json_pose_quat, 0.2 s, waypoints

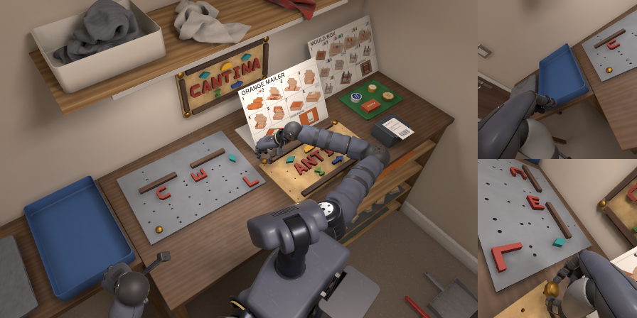R 476 -426 54, -1 1 -100, 95 31 -1, 12, tips 15 27 124, 15 65 125, 7 45 62, -10 43 56, -22 41 51. L 360 300 253, 0 0 -100, -100 0 0, 96, tips 15 12 123, 21 -106 124, 4 -106 125, -13 -107 122, -28 -104 102. Base. Camera -139 368 1246, 45 -46 -76, -74 -67 -3
{"right": {"position": [0.476, -0.426, 0.054], "rotation": [0.005, -0.587, -0.810, 0.000], "gripper": 0.012, "thumb": [0.015, 0.027, 0.124], "index": [0.015, 0.065, 0.125], "middle": [0.007, 0.045, 0.062], "ring": [-0.010, 0.043, 0.056], "little": [-0.022, 0.041, 0.051]}, "left": {"position": [0.360, 0.300, 0.253], "rotation": [0.001, 0.706, -0.708, 0.000], "gripper": 0.096, "thumb": [0.015, 0.012, 0.123], "index": [0.021, -0.106, 0.124], "middle": [0.004, -0.106, 0.125], "ring": [-0.013, -0.107, 0.122], "little": [-0.028, -0.104, 0.102]}, "base": [0.000, 0.000, 0.000]}

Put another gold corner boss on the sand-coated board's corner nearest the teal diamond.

{"right": {"position": [0.475, -0.424, 0.045], "gripper": 0.000, "thumb": [0.016, 0.037, 0.122], "index": [0.017, 0.053, 0.122], "ring": [-0.010, 0.044, 0.055], "little": [-0.021, 0.041, 0.051]}, "left": {"rotation": [0.000, 0.707, -0.707, 0.000]}, "base": [0.000, 0.000, -0.001]}
